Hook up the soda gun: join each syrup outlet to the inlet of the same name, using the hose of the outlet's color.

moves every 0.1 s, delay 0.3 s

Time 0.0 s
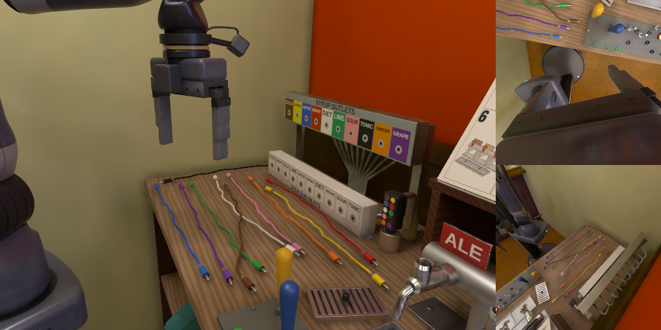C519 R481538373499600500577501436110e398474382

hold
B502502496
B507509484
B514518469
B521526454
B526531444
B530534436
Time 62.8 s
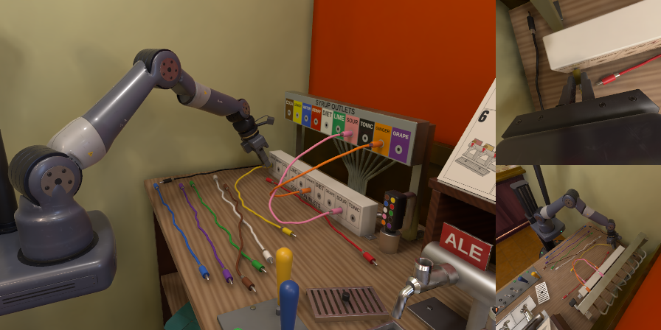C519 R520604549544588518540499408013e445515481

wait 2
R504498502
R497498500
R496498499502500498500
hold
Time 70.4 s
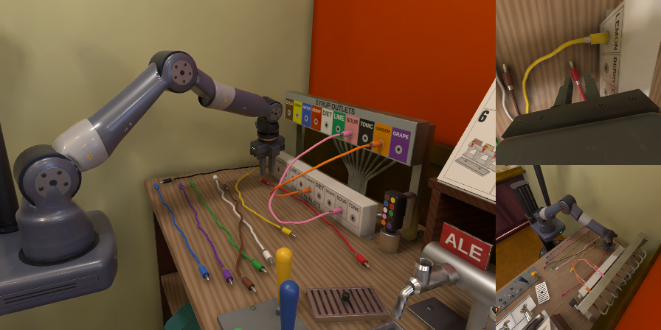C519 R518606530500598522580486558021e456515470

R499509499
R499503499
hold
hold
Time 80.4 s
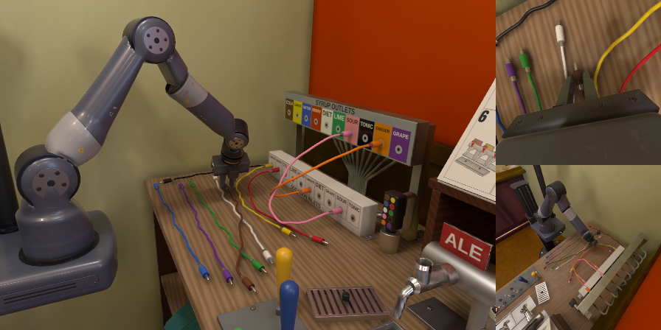C519 R484611517484587547595499533020e447498457

hold
hold
hold
hold
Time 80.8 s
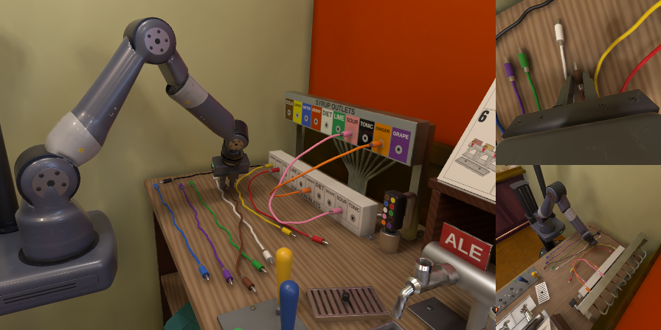C519 R484612517484587547595500533014e447498458

hold
R500490499
R500480499500503500500
R503472500500513500500
R507471500500522500500
R514472501500527500500
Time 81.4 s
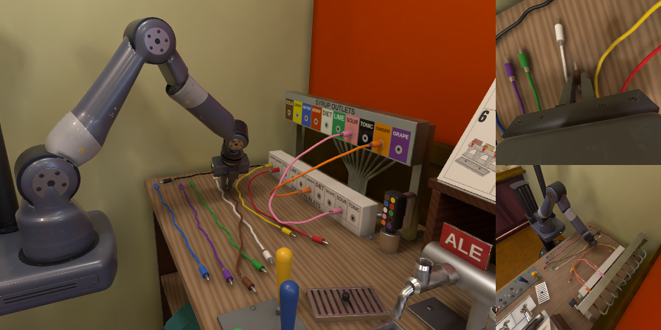C519 R484609517484587547595500532013e445496456

R519477501500530500500
R525483502500531500500
R529488502500531500500
R531493502500531500500
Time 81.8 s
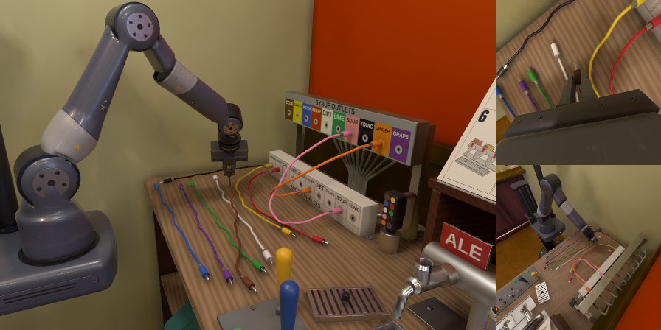C519 R489598518501587549600500499013e437489452

R531498502501531500500
R531501502501531500500
R530503502500531500500
R528505503500531500500
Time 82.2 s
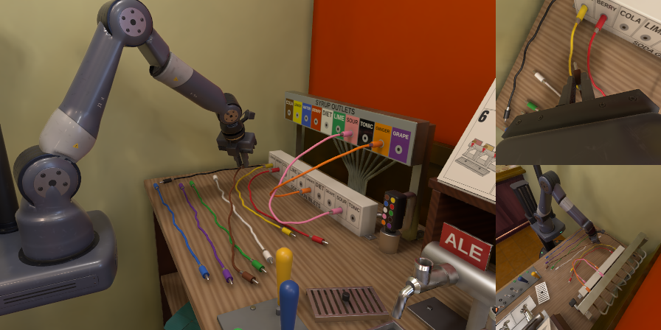C519 R501594519523587543589499454013e436490454

R527510503500530500500
R524516504501524500500
R520520504501517500500
R515516504500509500500
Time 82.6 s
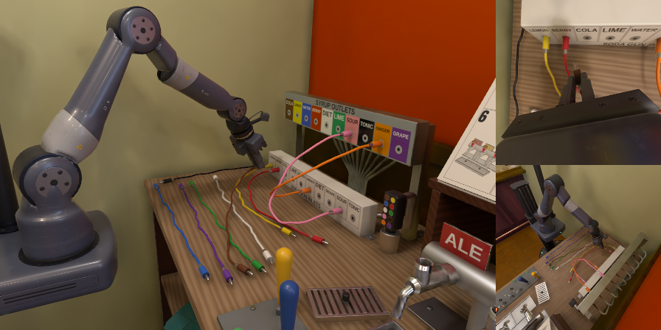C519 R515596521540587529559499419013e440495461

R512508504
R507502502
hold
hold
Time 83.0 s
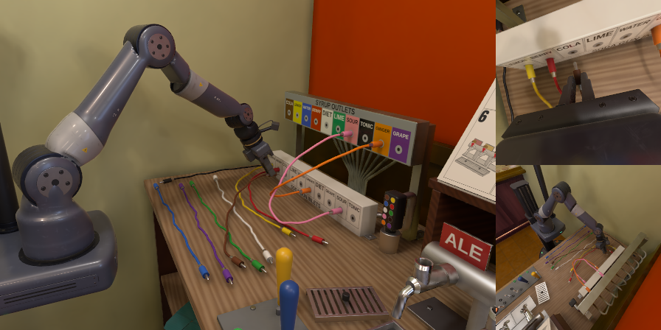C519 R523603523545587519541499409013e446502467

hold
R501499500
R503499501501501500500
R505499501
R505498501
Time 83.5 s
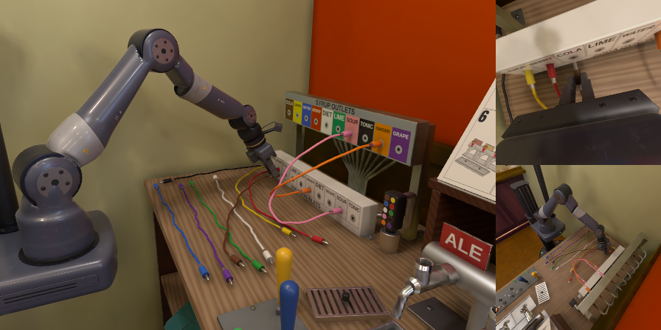C519 R524604524545587520541499409013e446503467

R506499501
R507499502
R509499503500500499500
R510498503
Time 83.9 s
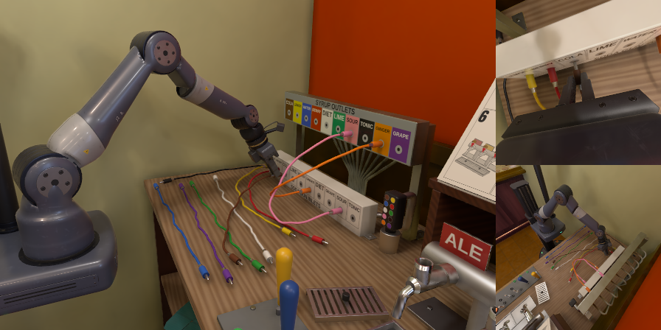C519 R527603525545587520540500408013e448505467

R511498504501500498500
R512498505
R514498505
R514498505
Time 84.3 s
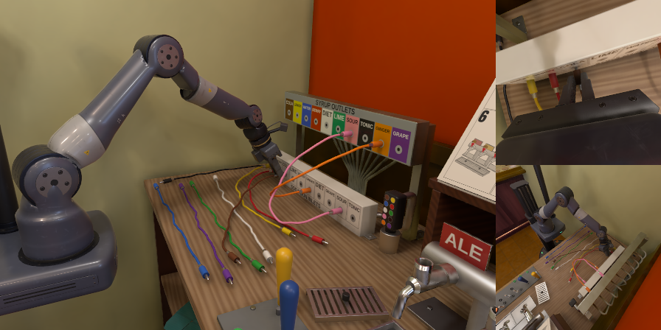C519 R529604526545587519540499408013e449507468

hold
hold
hold
R503498501
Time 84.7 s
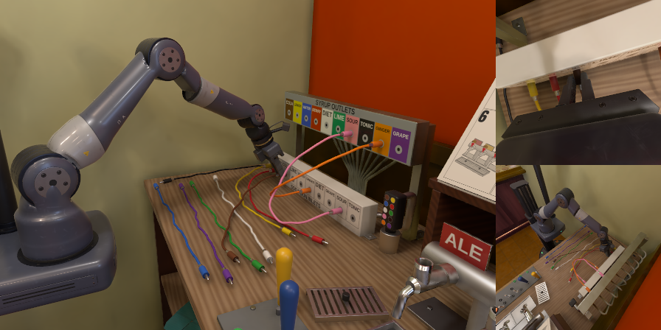C519 R530604526544588519540499408013e450508469

R497498498
R496498497
R496497497
R497497497500500500500
hold
